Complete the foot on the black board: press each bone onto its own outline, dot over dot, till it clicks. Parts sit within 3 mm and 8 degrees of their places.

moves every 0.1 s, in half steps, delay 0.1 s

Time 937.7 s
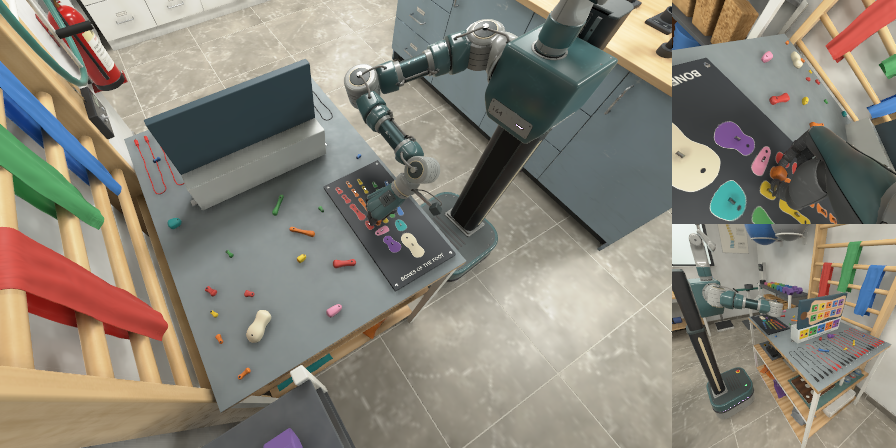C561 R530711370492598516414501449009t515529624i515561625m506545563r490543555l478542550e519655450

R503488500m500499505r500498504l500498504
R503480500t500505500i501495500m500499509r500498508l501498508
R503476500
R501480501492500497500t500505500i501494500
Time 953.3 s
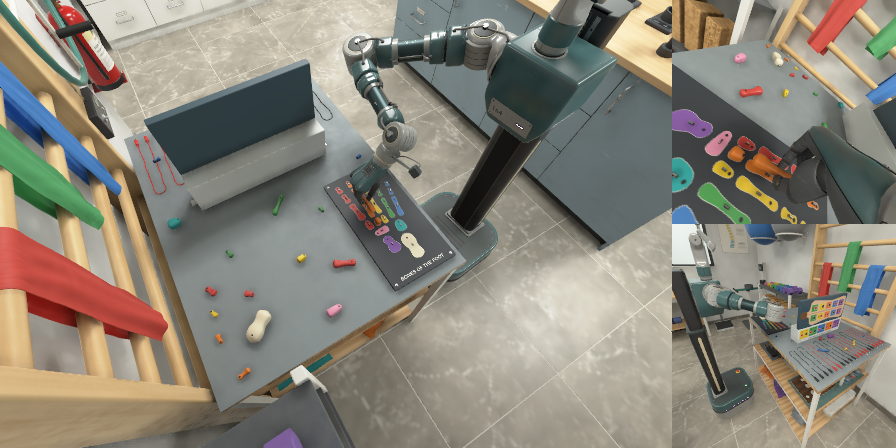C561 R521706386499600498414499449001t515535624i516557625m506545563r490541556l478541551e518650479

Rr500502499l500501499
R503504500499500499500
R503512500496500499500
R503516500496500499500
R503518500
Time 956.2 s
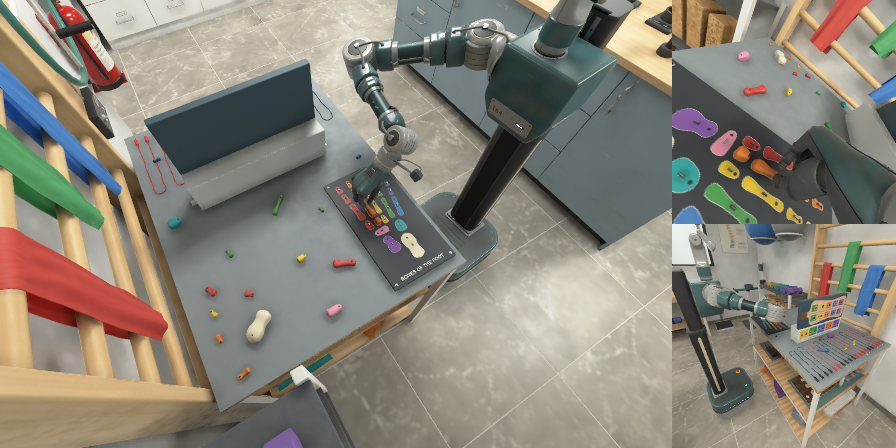C561 R522708384500600500414500449000t515538625i516556626m506543574r490540566l479539559e518651477

R503502500t500503499i500497499
R503504500t500508497i501492497m500500499r500500499l500500499
R504508499t501512496i502487496m500500497r500500497l500500497
R501514499t500505499i500498499l501500497
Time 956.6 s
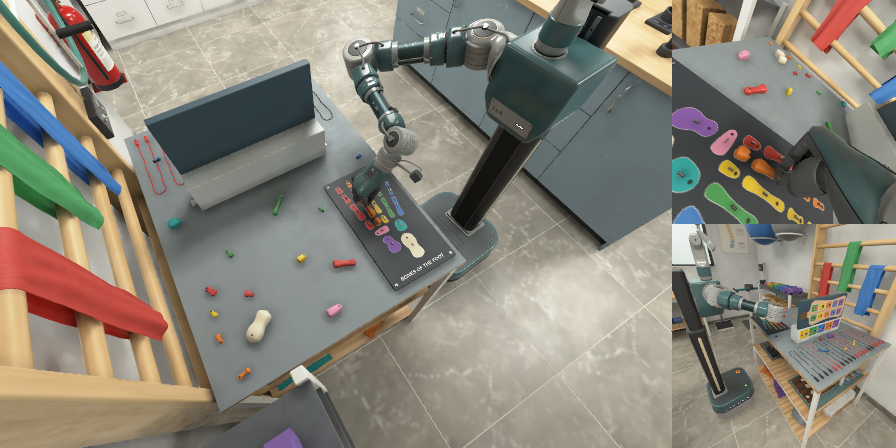C561 R522708384500600500414500449000t515540625i517550625m506543574r490540566l479539559e518652477

R503524500i500499500m500500497r500500497l500501498e501504499
R503532500t501512497i501492497m500500497r500501498l500501499
R501540501r500501498l500501499
R503542503
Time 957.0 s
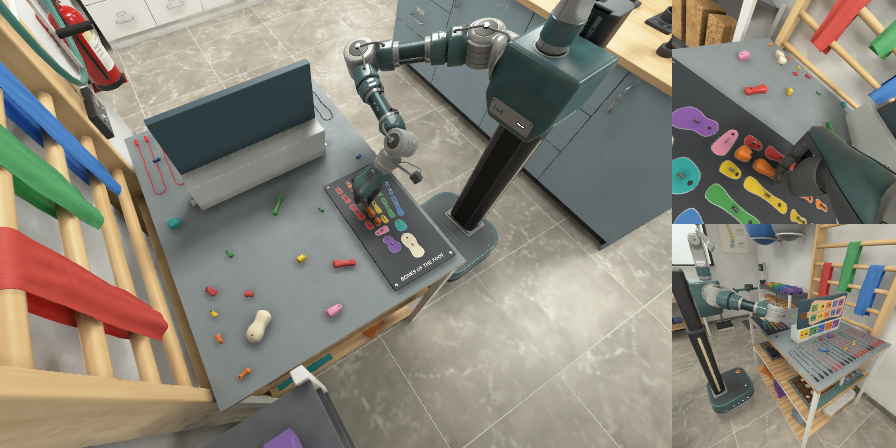C561 R522710384499600498414498449000t514539626i517549625m506543569r490541562l479540556e518652477

R503544503m500500499
hold
hold
R503520503
R501498507t502510497i501495498
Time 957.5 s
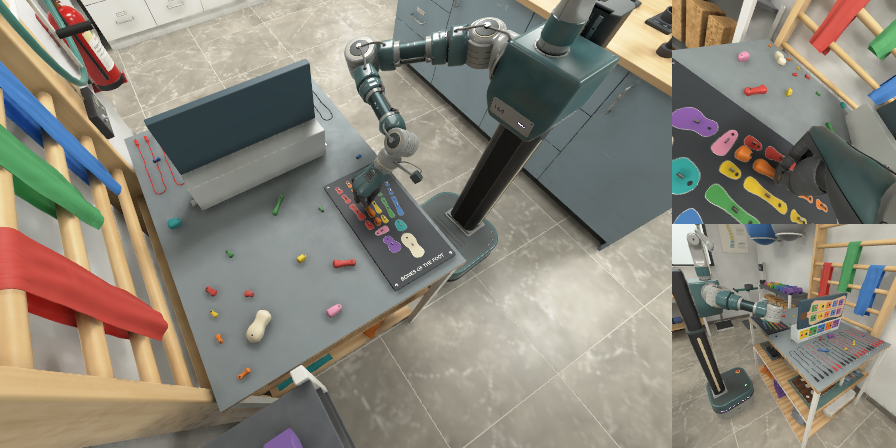C561 R522709384499600499414499449000t514541625i517550625m506543569r490541561l479540556e518652477

R491472528501502499500t500502499i500498499
R480448556497502500500t500497501i500501500
R470434586494502500500t500493500i499506500m500500503r500500502l500500502
R465434604493504499500t501490499i498512500m500500504l500499502e540448626
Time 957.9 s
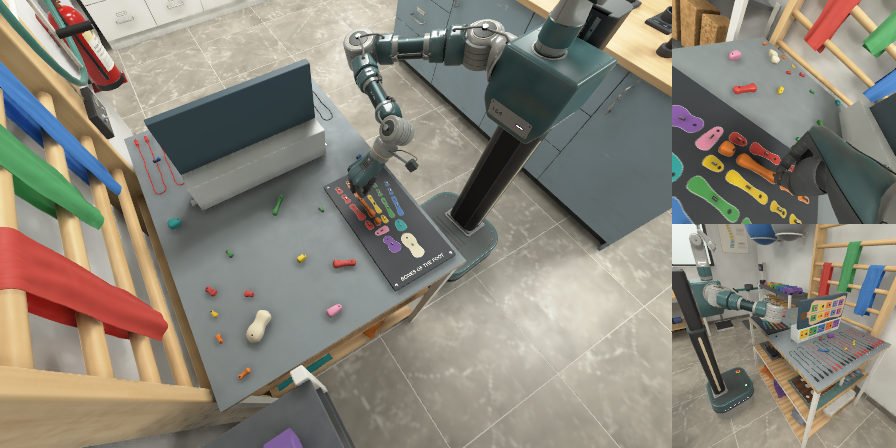C561 R518702392500600498414499449000t513539626i517551625m506543569r490541561l479540556e519649484

R465440613494504497500t501489499i498514500m500500504l500499503
R467448614493504496500t501492499r500500502
R467454617492502497500m500500502
R468458621492502497500
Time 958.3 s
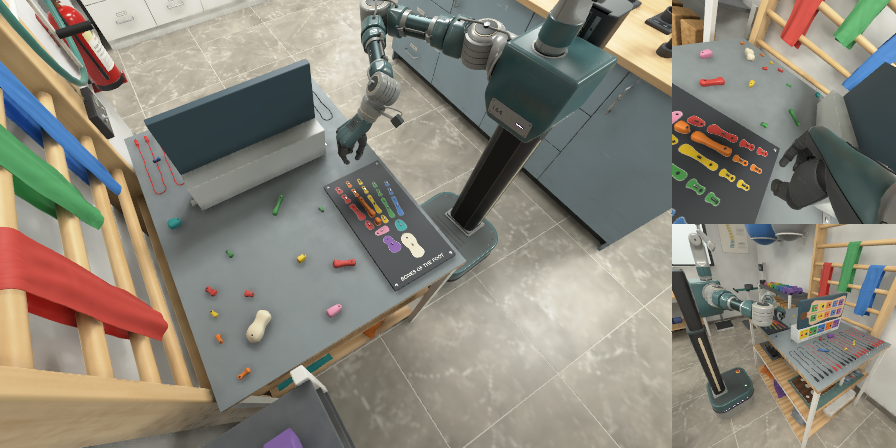C561 R510690417503600493412499452010t515528624i515564625m506543573r490541564l478539559e531639512

R468464624490502496500r500499501l500500501
R470470626490502496500
R471476627490502496500r500499501e616476569
R470480626489500494500e606488553
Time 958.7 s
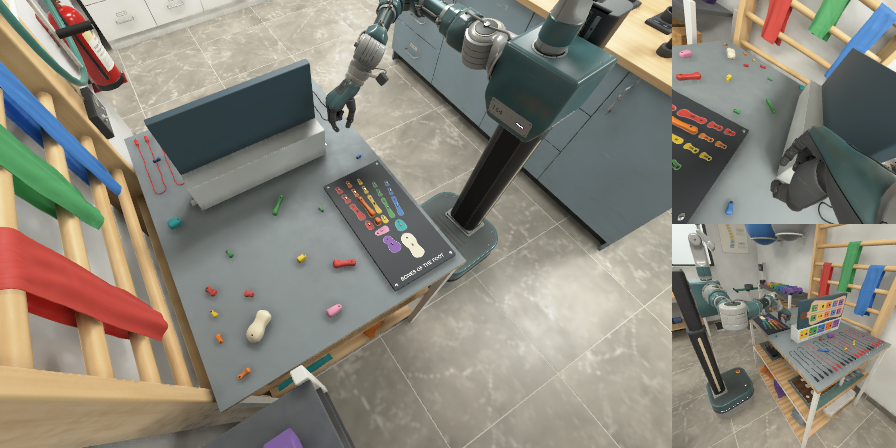C561 R503683443505599485412498453011t515528624i515565625m506543574r490540565l478539560e555631535

R461482626489500494500
R450484620492498494500
R429488599497492494500
R405494577503486497500
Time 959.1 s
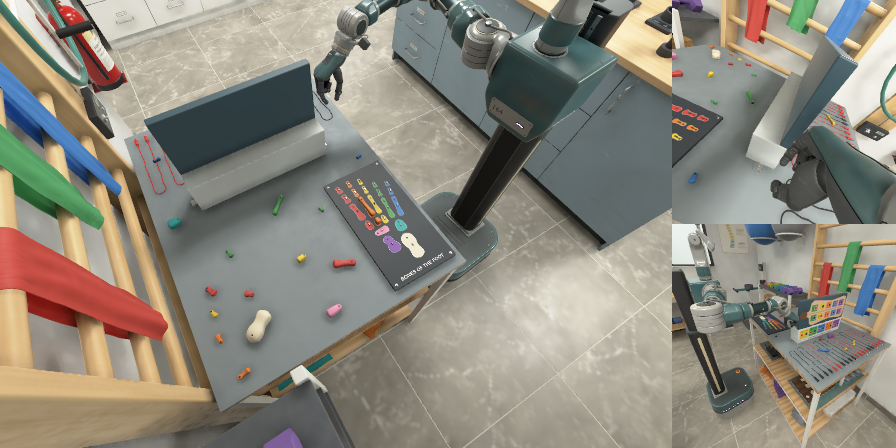C561 R493679470510597478412499453011t515528624i515565625m506543574r490540566l478539560e573629544

R389506559510478501500
R385518546516470504500
R387536536518466507500
R391552529518464510500
